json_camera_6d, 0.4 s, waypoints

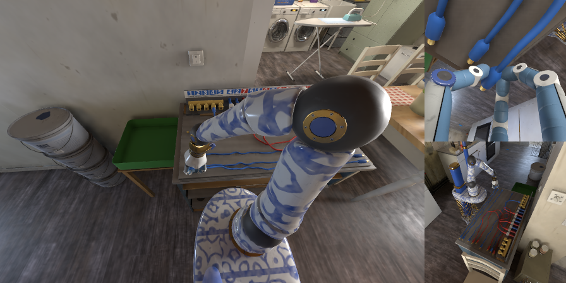R -89 126 643, -22 59 77, 21 80 -55, 12, tips 0 -16 145, 11 9 141, 1 11 139. Base. Head -4 53. Camera 652, 0 -60 -80
{"arm": {"position": [-0.089, 0.126, 0.643], "rotation": [0.951, -0.041, 0.307, 0.214, 0.804, -0.554], "gripper": 0.012, "thumb": [0.000, -0.016, 0.145], "index": [0.011, 0.009, 0.141], "middle": [0.001, 0.011, 0.139]}, "base": [0.000, 0.000, 0.000], "head": [-0.070, 0.925]}

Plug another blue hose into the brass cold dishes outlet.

{"arm": {"position": [-0.061, 0.063, 0.636], "rotation": [0.969, 0.210, 0.127, -0.101, 0.812, -0.575], "gripper": 0.039, "thumb": [0.000, 0.023, 0.113], "index": [-0.025, -0.015, 0.102], "middle": [0.028, -0.016, 0.101]}, "base": [0.000, 0.000, 0.000], "head": [-0.070, 0.925]}
